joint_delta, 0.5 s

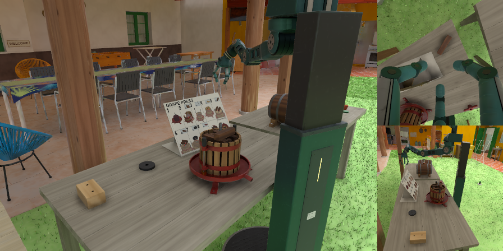R joints 17 70 38 41 -88 118, 702 -108 322, 5 7 -100, -63 -77 -9, 55, tips 0 -36 153, 31 18 153, -31 18 153. Torso joints 709. Base. Camera -749 810 619, 86 -39 -34, -42 -91 -1

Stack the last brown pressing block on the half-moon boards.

R500504501500496503499t500500500i499500500m500500500 T452 B500500500
